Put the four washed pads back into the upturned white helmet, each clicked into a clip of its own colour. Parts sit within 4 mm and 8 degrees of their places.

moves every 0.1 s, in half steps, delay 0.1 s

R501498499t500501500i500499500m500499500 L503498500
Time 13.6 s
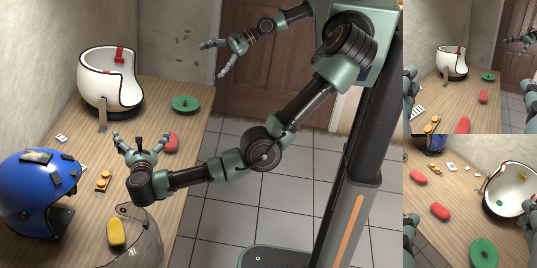C539 R531753678418550473452466581126t500425646i512574647m488574647e650689703 L476743546491507599599496509126t500575645i512426647m488426647e555711499

R506512495502498496500t500509500i500491500m500491500 L515502502501502499500
R510534491505494488500t500512500i500488500m500488500 L535512506506504497500
R518564481508490479500t500511500i500489500m500489500 L565522509512508495500
R527592470513488470500t500508499i500490499m500490499 L591528512515512492500
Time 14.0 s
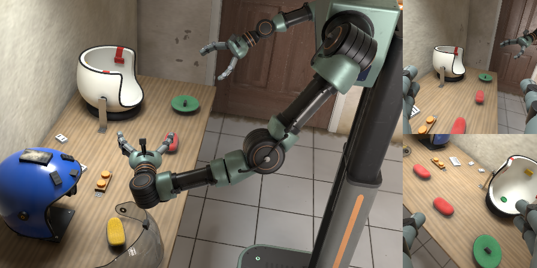C539 R532758677422555471448467579112t500435646i512564647m488564647e651692700 L480745547493505600600494507126t500575645i512426647m488426647e557712499

R534612464516486461500t500507500i500489500m500489500 L610530514518516490500
R536616462518488457500t500506500i500490500m500490500 L616526512520516490500
R534616464519490456500t500506500i500495500m500495500 L616522509522514491500
R535618461521490454500t500507500i500497500m500497500 L618518509522514491500
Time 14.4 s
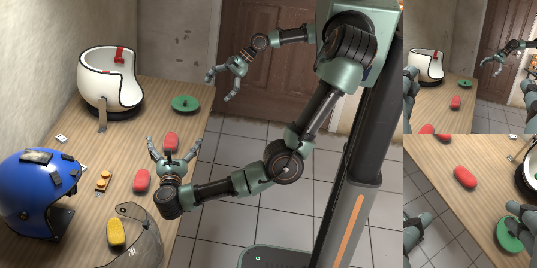C539 R539782669442577473433475570092t500443646i512552647m488552647e649711683 L503751549503492600599487496126t500575645i512426647m488426647e570720499

R532600466518490460500t500504501i500494500m500494500 L617510508522514491500
R524570476514492471500t500499500i500499500m500499500 L616504503522514491500
R516542485510496481500t500501500 L620498502523512490500
Rt500512500i500492500m500492500 L618490499523510490500
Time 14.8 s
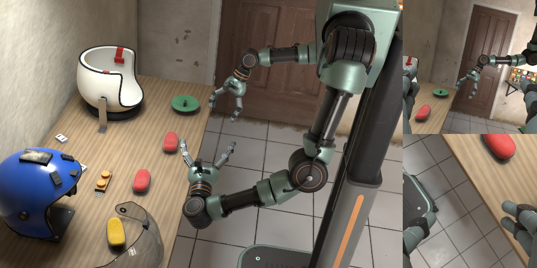C539 R545802663465592480424485563085t500446646i512549647m488549647e641723664 L528752551511476596597482484126t500575645i512426647m488426647e587725498

R504502499t500503500i500501500m500501500 L621486496525510491500
L615480493525510491500
Rt500495499 L598480492522508491500
L575482494516506494500
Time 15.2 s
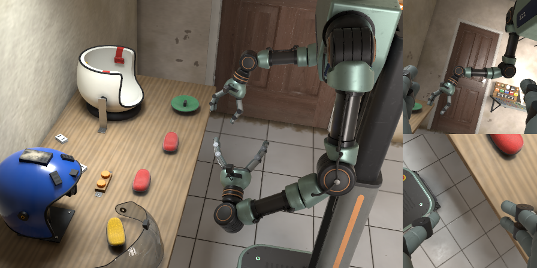C539 R546803663467592481424486563081t500451646i512548647m488548647e640724662 L552749550515459590594479474126t500575645i512426647m488426647e605726497

L544488495511504498500
hold
hold
hold
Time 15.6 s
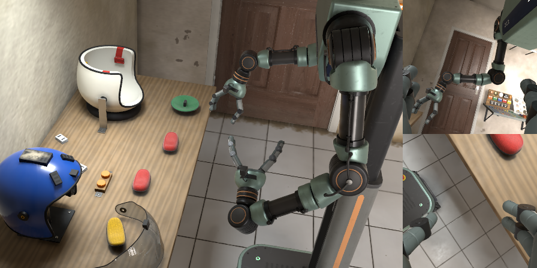C539 R546803663467592481424486563084t500449645i512550647m488550647e640724662 L560747549516453587593479471126t500575645i512426647m488426647e613725497

B501500503
L503498500 B504500510
B508499521
B512499532
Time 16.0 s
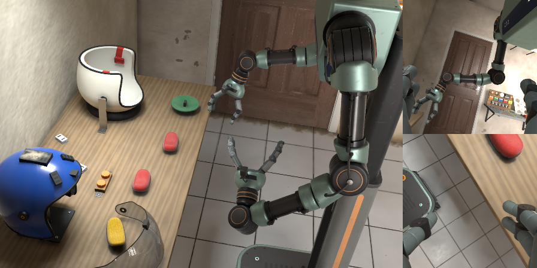C539 R543803661467592480423486562084t500449645i512550647m488550647e638724662 L560747548515453587594479473126t500575645i512426647m488426647e613725497

B516499543
B519499552
R497500500 B522498561
B525498567
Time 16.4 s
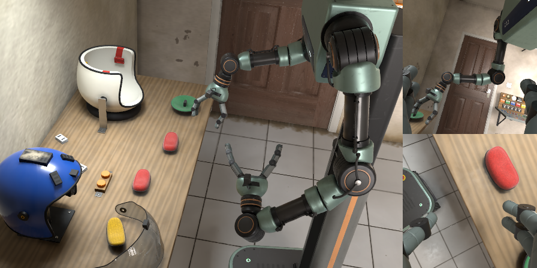C539 R526803651470592476415486551084t500449645i512550647m488550647e622724664 L558747541503453588597479486126t500575645i512426647m488426647e617725497

B527498572
B529499578
B530499581
B530499582
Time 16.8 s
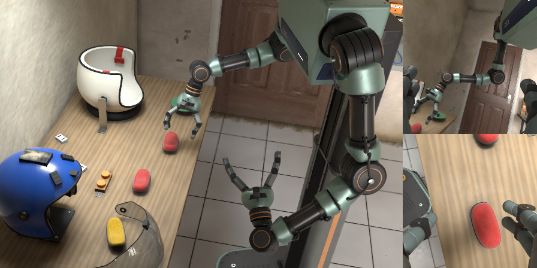C539 R501803629476592470406486532084t500449645i512550647m488550647e593724663 L556747528484453587597479507126t500575645i512426647m488426647e623725499

B530499582
B530499582
B528499576
B527499572
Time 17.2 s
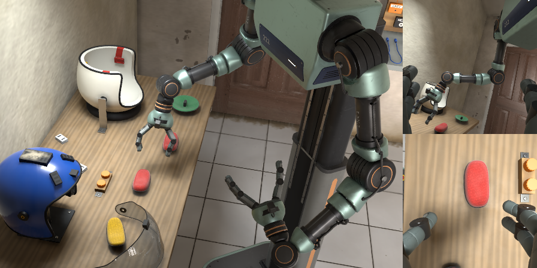C539 R480803599484593465401486508084t500449645i512550647m488550647e561724654 L557747514464453580593479530126t500575645i512426647m488426647e630725501

B525499568
B522498561
B519498553
B516499543
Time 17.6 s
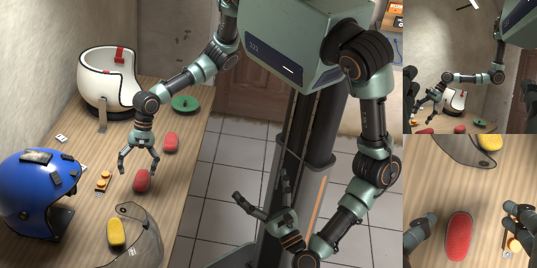C539 R469803572491593463402486489084t500449645i512550647m488550647e537724641 L560747503449453572586479547126t500575645i512426647m488426647e634725505

B512499533
B508499523
B504499512
hold
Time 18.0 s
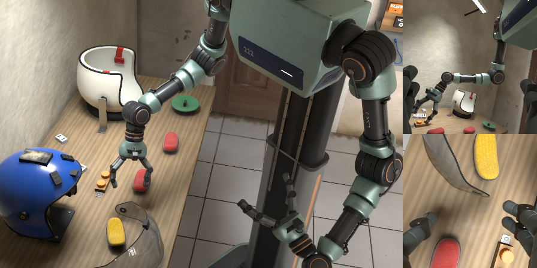C539 R465803559494593463403486481084t500449645i512550647m488550647e526724632 L563747499443453567581479554126t500575645i512426647m488426647e637725507

hold
hold
hold
hold
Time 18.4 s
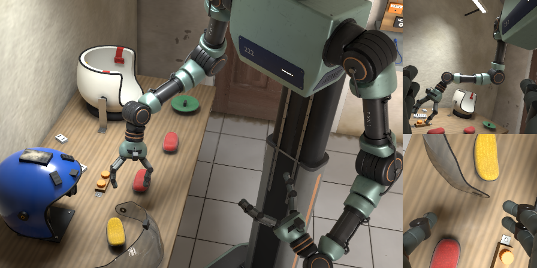C539 R466803559494592462403486481084t500449645i512550647m488550647e525724632 L563747499443453567581479554126t500575645i512426647m488426647e637725507

R500498497500498500500
R501488483504492499500
R500476465509484495500
R499462433515470492500
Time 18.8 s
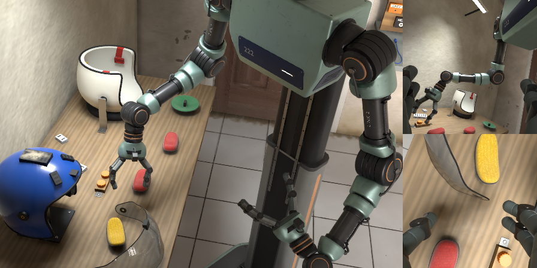C539 R465801557497593464404487476084t500449645i512550647m488550647e525725630 L563747499443453567581479554126t500575645i512426647m488426647e637725507

R498454411520462490500
R492456392523462490500
R486468389520470493500
R477492394514484498500
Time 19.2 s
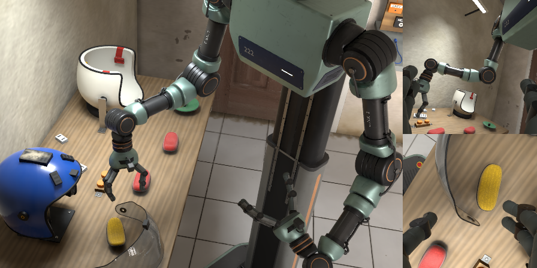C539 R465794538510597478412499452084t500449645i512550647m488550647e519729607 L563747499443453567581479554126t500575645i512426647m488426647e637725507

R469520409507500502500
R472552439503518506500
R477576475498532507500
R488582514496538504500
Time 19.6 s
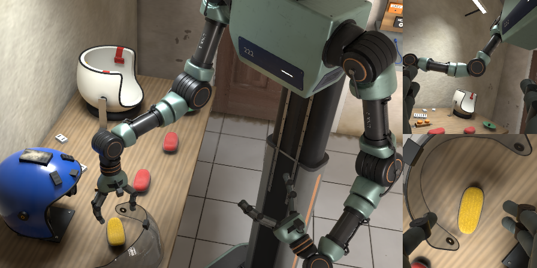C539 R459800521509598483410500455084t500449645i512550647m488550647e511725584 L563747498443453567581479554126t500575645i512426647m488426647e637725508

R491572541496536501500
R496552544497528500500
R497530532499516499500
R498510515499508499500
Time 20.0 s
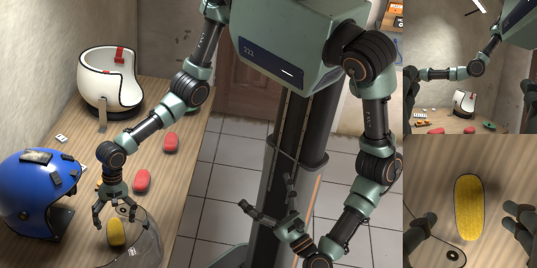C539 R457814527504598480403499476084t500449645i512550647m488550647e510726586 L563747499443453567581479554126t500575645i512426647m488426647e637725508

R500502506
hold
hold
hold
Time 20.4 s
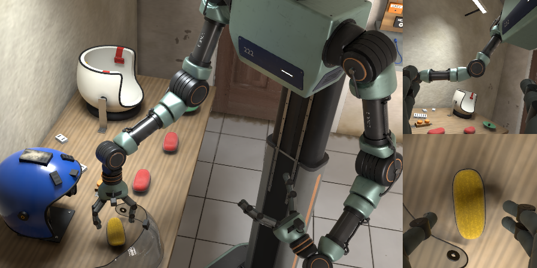C539 R457815528504598480402500479084t500449645i512550647m488550647e510726588 L563747499443453567581479554126t500575645i512426647m488426647e637725507

hold
R503498503
hold
R503498503
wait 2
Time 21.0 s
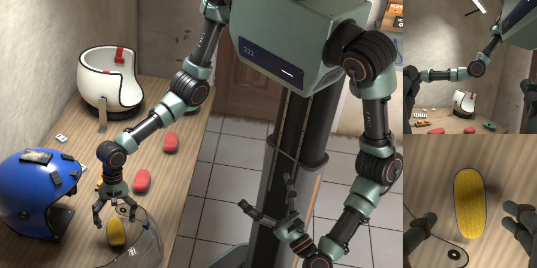C539 R457815528504598480402500479084t500449645i512550647m488550647e510726588 L563747499443453567581479554126t500575645i512426647m488426647e637725507

hold
R501518499500498500500t500511500i500492500m500492500
R502538496500496500500t500514500i500489500m500489500
R502548493500496500500t500513500i500489500m500489500
R500544492i500488500m500488500
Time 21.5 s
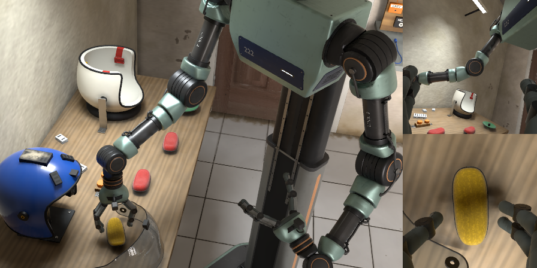C539 R457820528505598480403500477067t500459645i512542647m488542647e508725586 L563747499443453567581479554126t500575645i512426647m488426647e637725507

R502536493t500510500i500488500m500488500
R503524494t500511500i500488500m500488500
R504512499t500508499i500495499m500495499
Rt500518495i500488497m500487497
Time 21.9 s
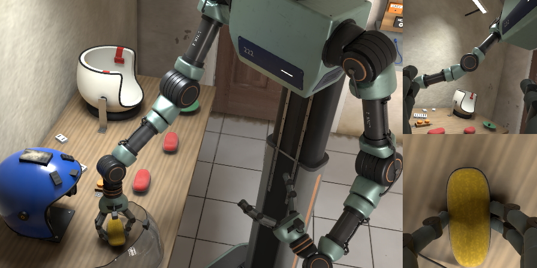C539 R457827526505598480403500476048t500466646i512531647m488532647e502721579 L563747499443453567581479554126t500575645i512426647m488426647e637725507

Rt500529490i500480494m500479494
R501504501t500531489i500477493m500475493
Rt500531488i500476492m500474492
Ri500476493
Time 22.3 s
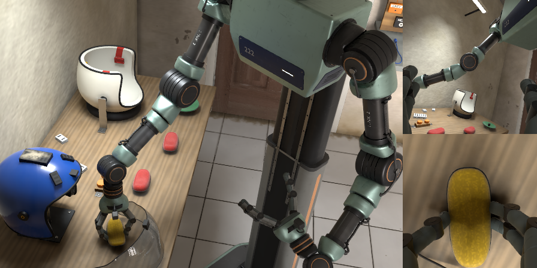C539 R457827526505598480403500476046t500468645i512530646m488532646e502721579 L563747499443453567581479554126t500575645i512426647m488426647e636725507

hold
Rt500531489
R501502501
R501490501
R501474501
R503452500501496499500
R504434499507490499500
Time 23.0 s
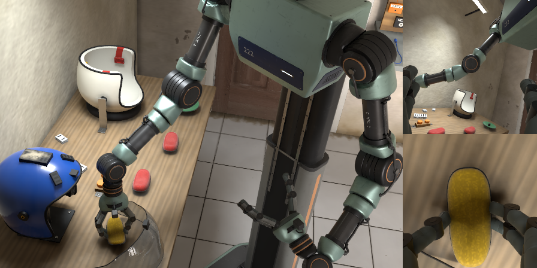C539 R457824526505598480403500476045t500469645i512530646m488532646e504722581 L563747499443453567581479554126t500575645i512426647m488426647e637725507

R506424495519478497500
R507422496530466492500
R506422513540458491500
R507424537546456491500
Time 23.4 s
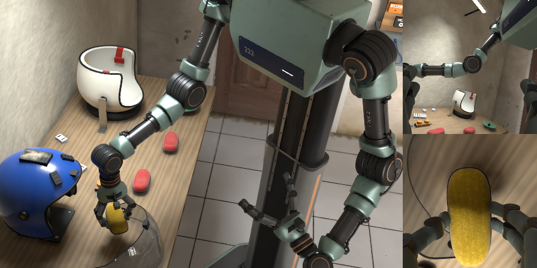C539 R459808526511599497409509459045t500469645i512530646m488532646e507723580 L563747499443453567581479554126t500575645i512426647m488426647e637725508

R505432565549458491500
R507440588550460493500
R509454605550462493500
R508468614553464493500
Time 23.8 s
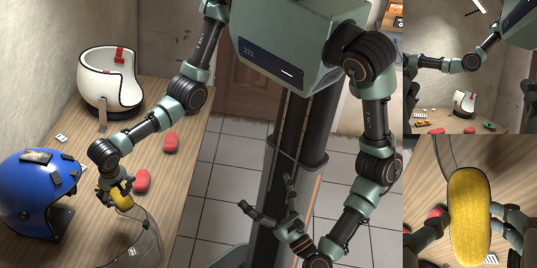C539 R460795541511593534425530441045t500469645i512530646m488532646e508722575 L563747499443453567581479554126t500575645i512426647m488426647e637725508

R508480619555468496500
R508486622555468499500
R511492622552468499500
R513496622551466500500
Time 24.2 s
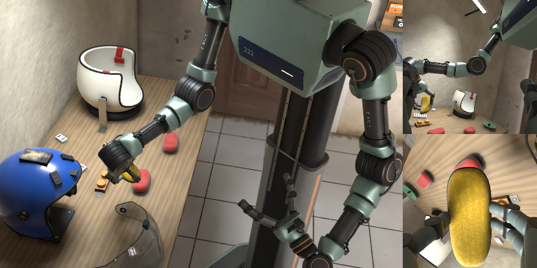C539 R461790566501573568441555441045t500469645i512530646m488532646e514725579 L563747499443453567581479554126t500575645i512426647m488426647e637725508

R518500621552466501500
R521502616551464503500
R523502609549462504500
R529502603548462505500
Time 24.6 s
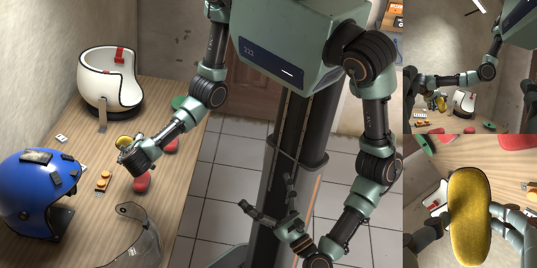C539 R464790592480544588454575452045t500469645i512530646m488532646e524729589 L563747499443453567581479554126t500575645i512426647m488426647e637725508

R533500594545460505500
R538500590545458505500
R542498586545456505500
R544496579542456505500
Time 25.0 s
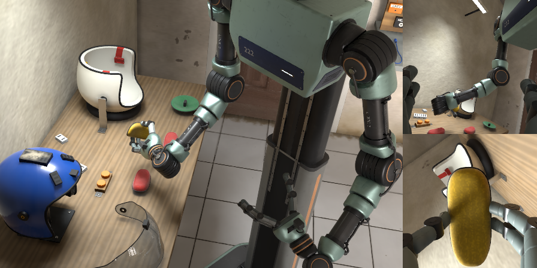C539 R470789611453513587463587467045t500469645i512530646m488532646e538730601 L563747499443453567581479554126t500575645i512426647m488426647e637725507

R547496576541456504500
R546494572540456502500
R535494557530464500500
R525496540521474500500
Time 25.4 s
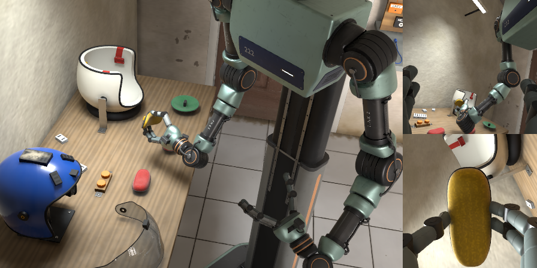C539 R479788626428489568469593482045t500469645i512530646m488532646e549727614 L563747499443453567581479554126t500575645i512426647m488426647e636725507

R512498519
R504498507503496500500
hold
hold
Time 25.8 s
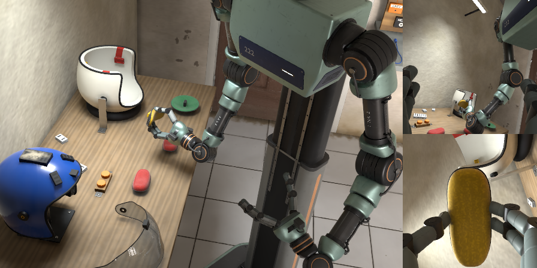C539 R481787630422485561470594486045t500469645i512530646m488532646e552725619 L563747499443453567581479554126t500575645i512426647m488426647e637725507

hold
R501500501
B498498500
B494491500
B488480500
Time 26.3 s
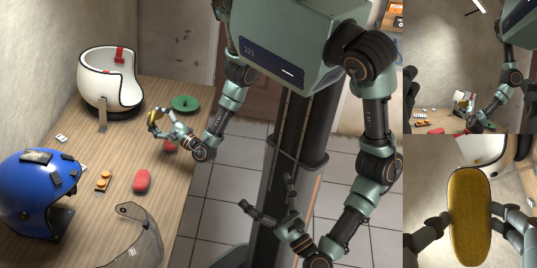C539 R481787630422485561470594486045t500469645i512530646m488532646e552725619 L563747499443453567581479554126t500575645i512426647m488426647e637725508

B482470500
B477461500
B472454500
B468447501
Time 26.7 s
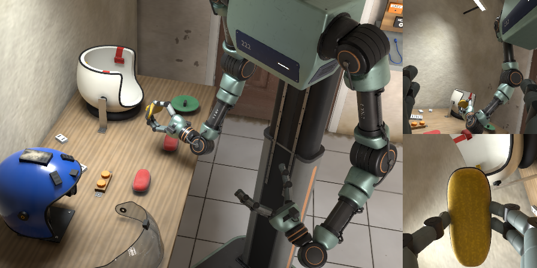C539 R478787642423485561470594486045t500469645i512530646m488532646e549725632 L561747511443453567581479554126t500575645i512426647m488426647e634725521

B466444501
B466443500
B466445500
B467446500
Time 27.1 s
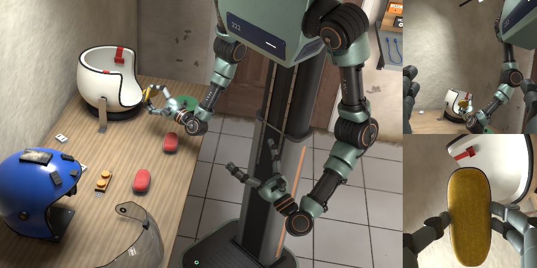C539 R473787669422485561470594486045t500469645i512530646m488532646e544725659 L556747539443453567581479554126t500575645i512426647m488426647e629725547

B470450500
B474456500
B478464500
B484473500
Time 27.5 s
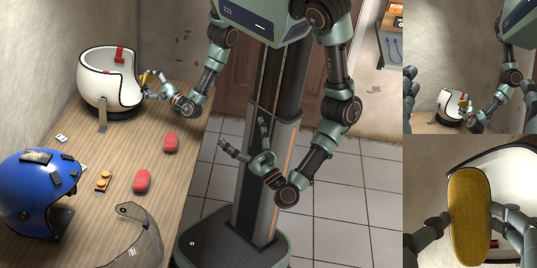C539 R468788695422485561470594485045t500469645i512530646m488532646e539725683 L551747564443453567581479555126t500575645i512426647m488426647e624725572

B490483500
B496493501
hold
hold
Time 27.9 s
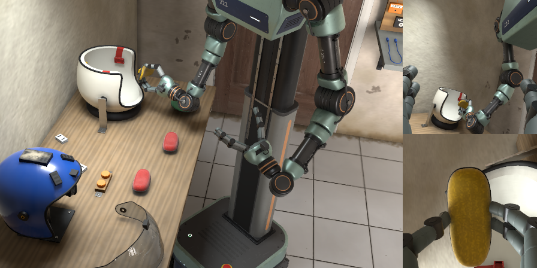C539 R466788704422485561470594485045t500469645i512530646m488532646e537725693 L549747574443453567581479555126t500575645i512426647m488426647e622725581

hold
hold
hold
R483502502501498499500
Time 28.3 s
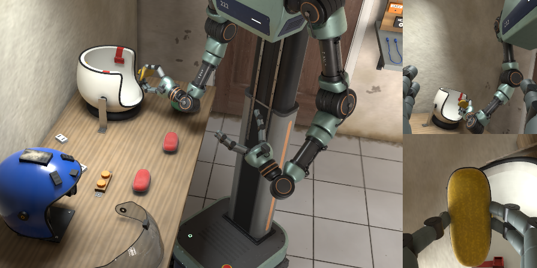C539 R466787702422485561470594486045t500469645i512530646m488532646e537725692 L549747572443453567581479555126t500575645i512426647m488426647e622725581

R465500497504494499500
R437500492509490498500
R420502492510488496500
R427502493507490496500
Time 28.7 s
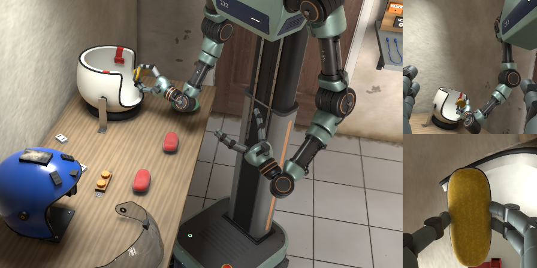C539 R459788702420484557472595488045t500469645i512530646m488532646e533726692 L549747573443453567581479555126t500575645i512426647m488426647e622725581

R449502497504494496500
R475500499503496497500
R494498500
hold
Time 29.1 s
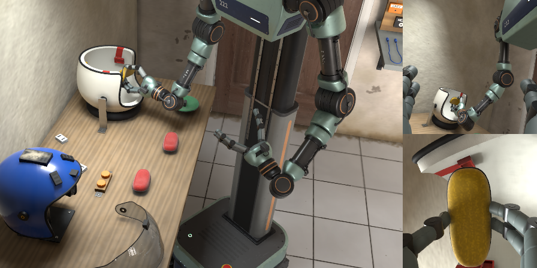C539 R447788701416483552475596490045t500469645i512530646m488532646e526728692 L549747572442453567581479555126t500575645i512426647m488426647e622725581

hold
hold
hold
R500500500
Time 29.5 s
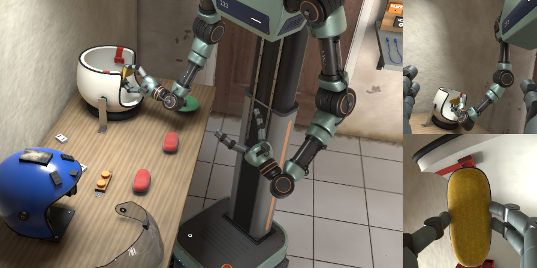C539 R447788701416483552475596490045t500469645i512530646m488532646e526728692 L549747572443453567581479555126t500575645i512426647m488426647e622725581

R499500499
hold
hold
hold
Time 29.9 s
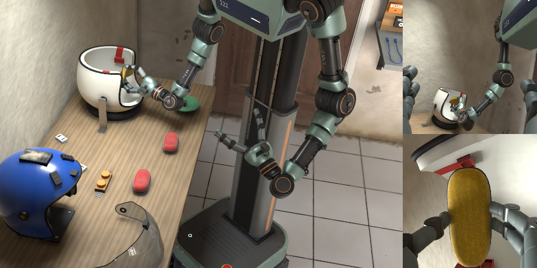C539 R447788700416483552475596490045t500469645i512530646m488532646e526728692 L549747572443453567581479555126t500575645i512426647m488426647e622725581

R476500503504496499500
R447498504509494498500
R415498510513490496500
R394498514516486494500
R387498521517484492500
